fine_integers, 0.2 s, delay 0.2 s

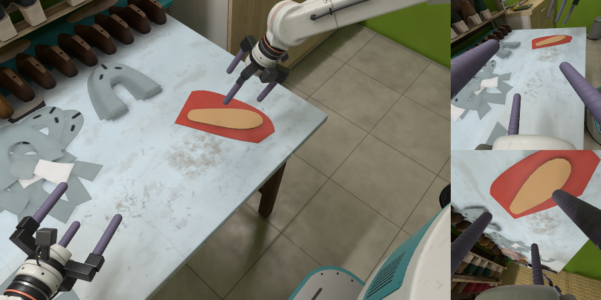R 663 -180 880, 34 25 -91, -72 -55 -42, 116. L 622 322 952, 46 -85 -25, -88 -48 2, 116. Camera 230 368 1600, 37 -43 -82, -74 -68 2
66332,-17969,88040,-24568,12130,-2717,11580,62182,32213,95190,17947,-10489,13781,11600

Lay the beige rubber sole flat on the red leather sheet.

done
